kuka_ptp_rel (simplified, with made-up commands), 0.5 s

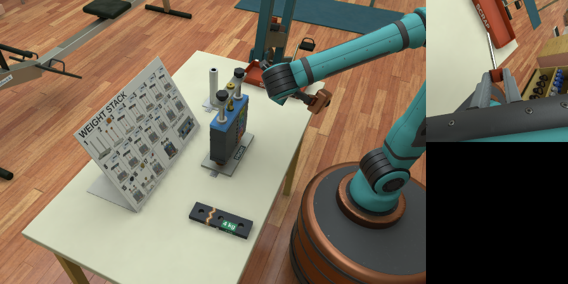R joints -73 -12 122 -42 99 -127, 308 307 193, 51 -58 -64, 18 -66 73, 21. Base. Camera -461 942 914, 64 -30 -71, -43 -90 0

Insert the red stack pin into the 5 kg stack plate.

PTP_REL {A1 -15.02, A2 8.49, A3 0.22, A4 -5.05, A5 -0.04, A6 1.58}
GRIP(17.7)
